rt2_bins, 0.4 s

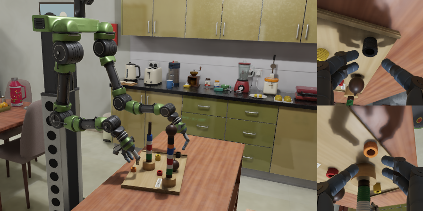R 454 -241 876, 20 34 -92, -87 50 0, 39, tips 0 -28 145, 12 27 146, -12 27 146. L 646 15 874, 10 -38 -92, 97 26 0, 38, tips 0 28 145, 12 -27 146, -12 -27 146. Camera 921 -1560 1547, -24 94 -25, 97 26 3

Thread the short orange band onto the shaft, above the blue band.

0 128 127 120 128 128 128 177 128 128 128 128 128 128 128 128 128 128 128 128 128 128 128 177 128 128 128 128 128 128 128 128 128
